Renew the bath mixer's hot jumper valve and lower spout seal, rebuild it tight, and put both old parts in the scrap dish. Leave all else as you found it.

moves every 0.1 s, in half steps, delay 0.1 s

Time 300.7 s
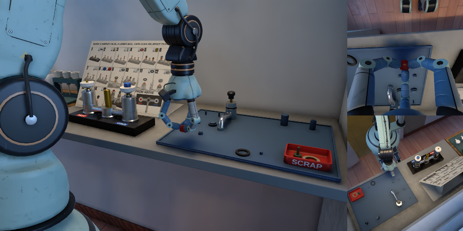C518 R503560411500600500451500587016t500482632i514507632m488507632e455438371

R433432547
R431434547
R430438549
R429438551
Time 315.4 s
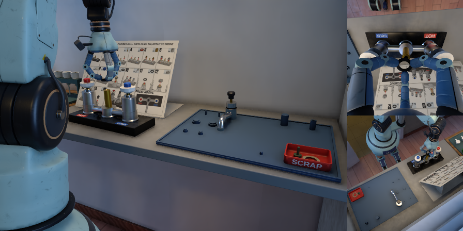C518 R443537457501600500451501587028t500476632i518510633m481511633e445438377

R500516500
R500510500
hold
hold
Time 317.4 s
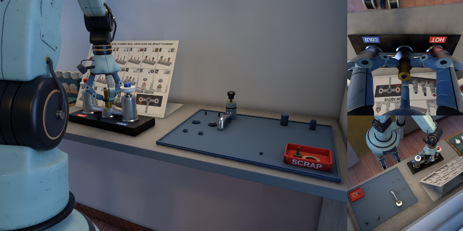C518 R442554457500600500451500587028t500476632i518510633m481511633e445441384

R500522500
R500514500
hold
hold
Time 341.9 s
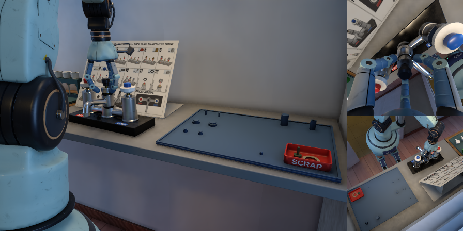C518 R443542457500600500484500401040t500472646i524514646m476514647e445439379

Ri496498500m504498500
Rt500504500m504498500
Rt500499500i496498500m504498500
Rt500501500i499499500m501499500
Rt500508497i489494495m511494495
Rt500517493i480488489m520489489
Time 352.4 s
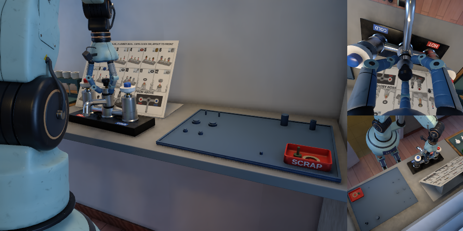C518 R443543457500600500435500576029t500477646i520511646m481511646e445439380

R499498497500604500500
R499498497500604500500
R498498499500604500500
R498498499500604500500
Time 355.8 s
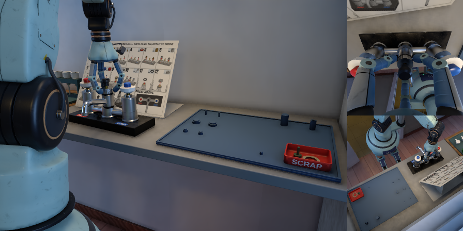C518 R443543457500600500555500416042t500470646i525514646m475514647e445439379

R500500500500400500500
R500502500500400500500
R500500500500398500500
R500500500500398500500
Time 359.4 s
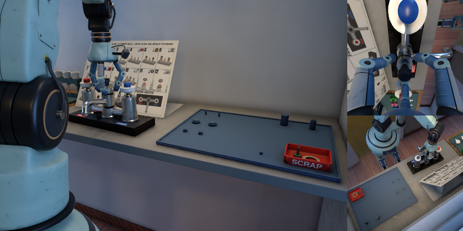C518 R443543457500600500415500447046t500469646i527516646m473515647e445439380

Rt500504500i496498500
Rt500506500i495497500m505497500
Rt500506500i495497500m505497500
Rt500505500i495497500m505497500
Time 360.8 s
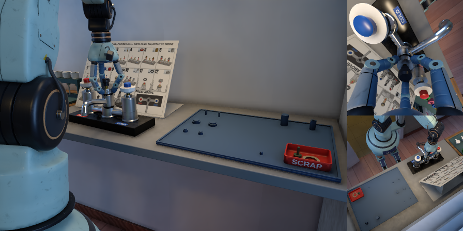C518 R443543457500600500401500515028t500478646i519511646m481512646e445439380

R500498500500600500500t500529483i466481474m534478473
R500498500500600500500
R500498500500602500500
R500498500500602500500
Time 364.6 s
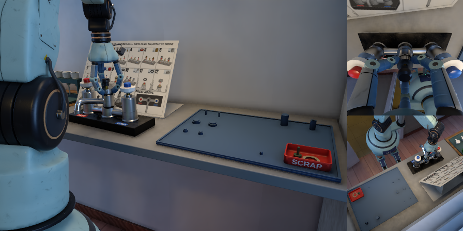C518 R443544457500600500548500412028t500478646i519511646m481511646e445439380

R498498499500520500500
hold
hold
hold
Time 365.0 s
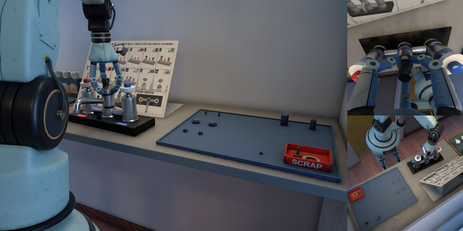C518 R443544457500600500538500407028t500478646i519510646m482511646e445439380

R500496500500516500500
R498496499500528500500
R498496499500520500500i464483474m532475474
R500496500
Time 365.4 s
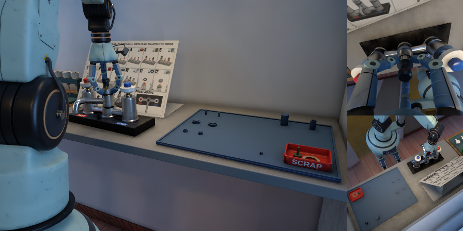C518 R443544457500600500528500404028t500478646i520509646m483512646e445439380

Ri462485473m530474474
hold
hold
Ri461486474m529473474
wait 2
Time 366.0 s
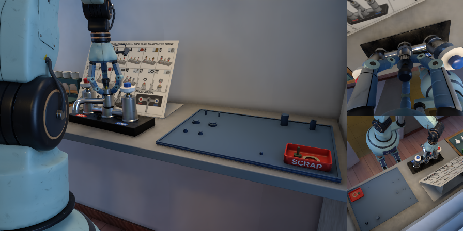C518 R443544457500600500526500403028t500478646i520509646m483512646e445439380

hold
R500496500500468500500
R500496500500432500500i461486473m529472474
R500496500500416500500
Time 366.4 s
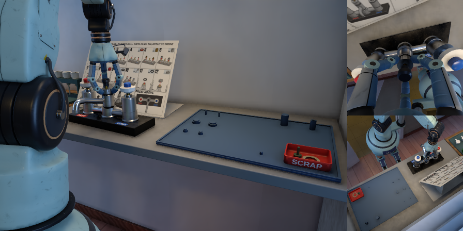C518 R443544457500600500536500407028t500478646i519511646m481511646e445439380

R498496499500414500500i467481474m534478473
R495496497500414500500i472478476m538483473
R494494494499416502500i477474478m541487474
R498494496500414500500i479470478m540491475
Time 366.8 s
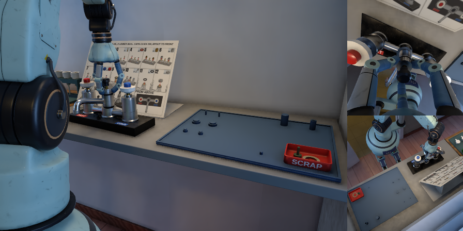C518 R443544457500600500584500446029t500478646i509519644m476500645e445439380

R501494498500420500500t500528484i480465477m538496477
R501494498500450500500i482463477m539499478
Ri483460476m536503480
Rt499528484i483457475m534506482
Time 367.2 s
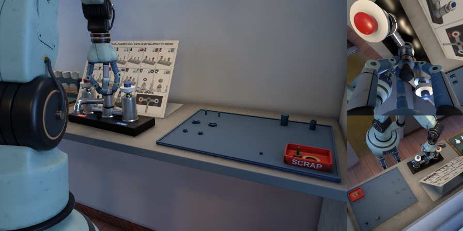C518 R442544456500600500600500498026t500480646i507523644m483494643e445439379

Rt499528483i484456474m534508482
Rt499522488i482463477m528506487
R503492506t500508497i492486495m509500497
Rt500499500i501500500m499500500
R501492505t500497500i503502500m498502500
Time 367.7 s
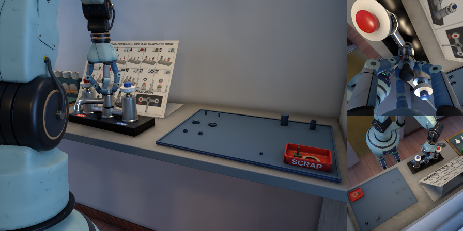C518 R443544456500600500600500498028t500479646i507523644m481493644e445439379

R501490503t500496499i505502500m498503499
R502482501t500488500i516501501m489514501
R502472501t500488500i519496502m490521502
R500456500t500494501i515495502m491522502
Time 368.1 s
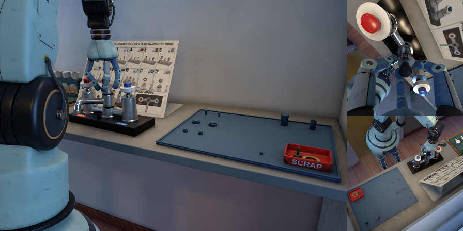C518 R443540457500600501600500498041t500470646i516525645m474500644e445438378

R498444499i508494501m499512501
R499444497498494499500i503495501m502504501
R498454496498484499500t500501500
R493468491500474500500
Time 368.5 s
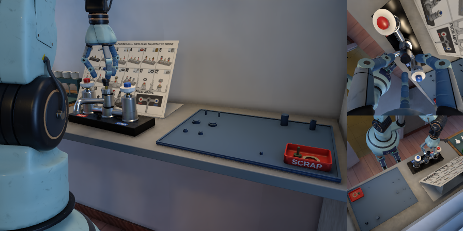C518 R443529457500600500600500502050t500467647i528518646m470517646e445437374

R490480482500468500500
R487490479499466502500
R487498479499466502500
R489504480500466500500
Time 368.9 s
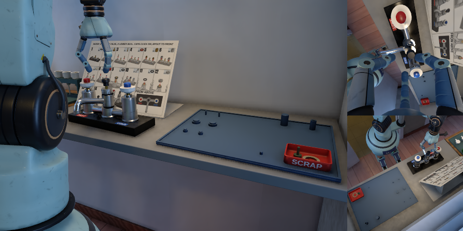C518 R440525453500600500597500526049t500467647i528517647m471516647e445436370

R489506480500464500500
R488506481500464500500
R490506482500466500500
R490506482498466499500
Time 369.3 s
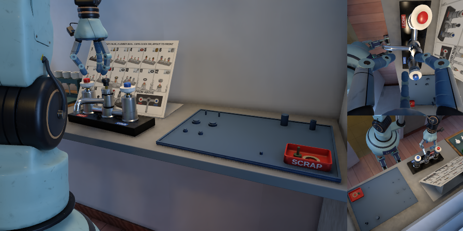C518 R437526448500600501585500553049t500467647i528517647m472516647e445435365

R490508482498464499500
R490510485500464500500
R490510485500464500500
R490512485499466502500
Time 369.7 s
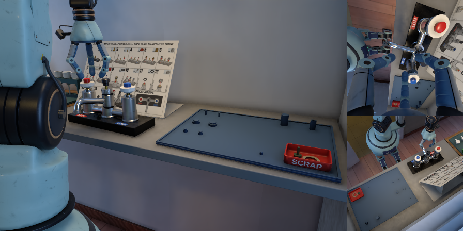C518 R435528445501600500567499574049t500467647i528517647m472516647e445434363

R492512486499466502500
R492514486500464500500
R494516487500464500500
R493518489500466500500
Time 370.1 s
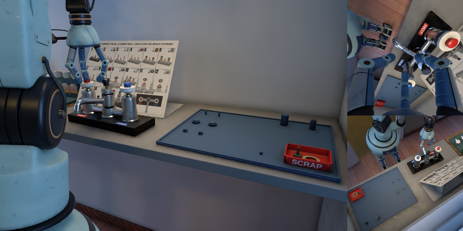C518 R433531442500600500547500588049t500467647i528517647m472516647e445434362

R492518490500466500500
R493522491500464500500
R495524493500464500500
R497528494500466500500
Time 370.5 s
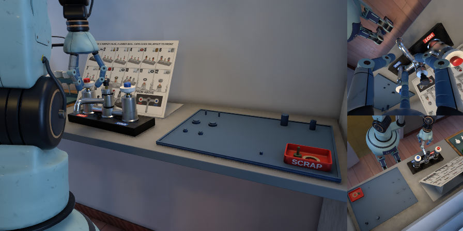C518 R432536440500600500522500598049t500467647i528517647m472516647e445434362

R499530495500468500500
R499534497500476500500
R500534500500486500500
R500530500
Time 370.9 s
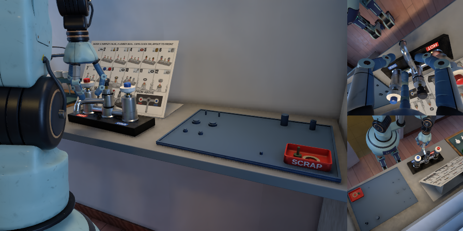C518 R432543439500600500501500600049t500467647i528517647m472516647e445435364

R500520500500498500500
R505510499
R512502495
R513500494
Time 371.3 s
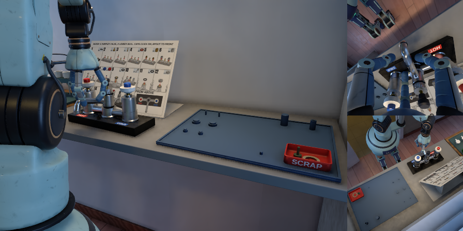C518 R432546439500600500499500600049t500467647i528517647m472516647e444435367

R513500494
R513500494
R516500493
R516500493i497497499
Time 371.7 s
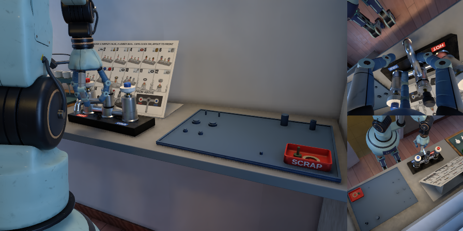C518 R435546437500600500499500600052t500467647i532519647m472516647e445435365

R516500493i494496498
R514502492i491495498
R513502494i487493498
Ri484491497
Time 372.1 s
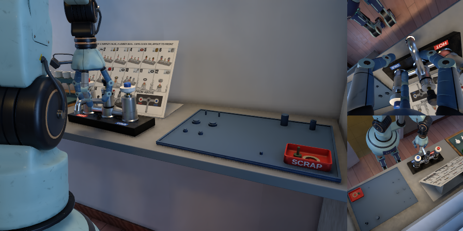C518 R437546436500600500500500600057t500467647i539522648m472516647e445434363

Ri481490496
Ri478489495
Ri476488495
Ri474488494
R496500500i473487493
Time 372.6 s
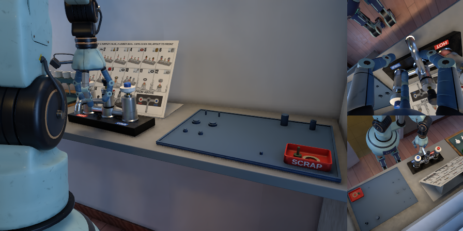C518 R438546436500600500500500600057t500467647i539521648m472516647e445434363

R485494505i472487492
R479474508i473487491
R478452510i477488491
R489436515i487491494
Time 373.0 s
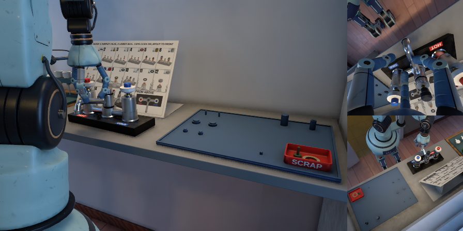C518 R433541438500600500500500600038t500467647i513509641m472516647e445434363

R506428525i509504504
R522434545i517508507
R534452564i517509506
R539474569i511505503
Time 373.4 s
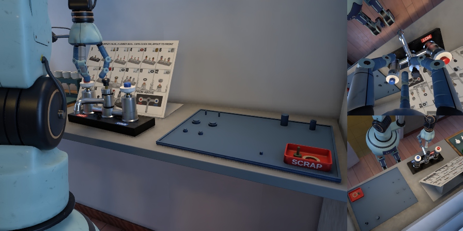C518 R436528445500600500500500600044t500467647i521513645m472516647e445434362

R534496561500500500500
R522524541
R511548520
R505558507
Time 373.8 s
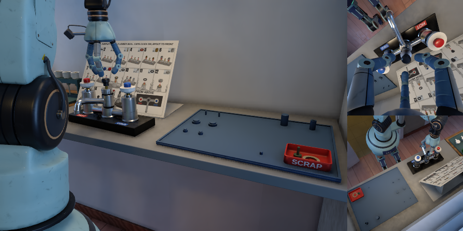C518 R443531457500600499500501600049t500467646i528516646m472516647e445437375

R501556503
R500544500
R498530499
R498520499
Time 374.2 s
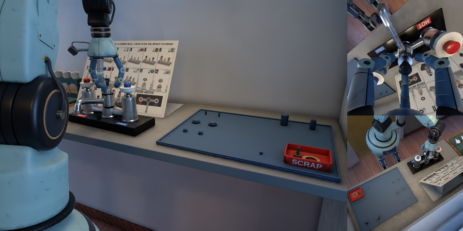C518 R443541457500600500500500600049t500467647i528516646m472516647e445438378

R500514500
hold
hold
hold
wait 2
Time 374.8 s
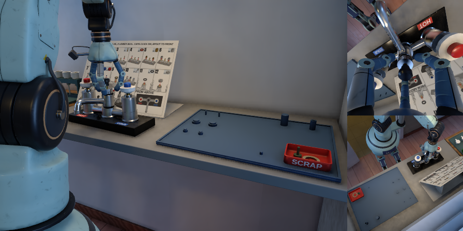C518 R443543457500600500500500600049t500467647i528516646m472516647e445439380

R500502500
R500504500
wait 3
Rt500505500i496498500m504498500
hold
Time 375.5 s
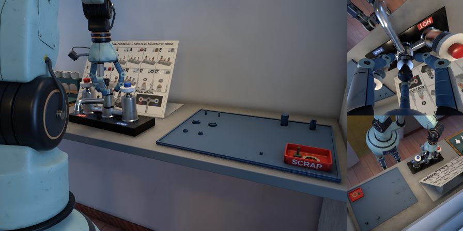C518 R443543457500600500500500600049t500467647i528516646m472516647e445439380

Rt500505500i496498500m504498500
Rt500505500i496498500m504498500
Rt500505500i496498500m504498500
Rt500505500i496498500m504498500
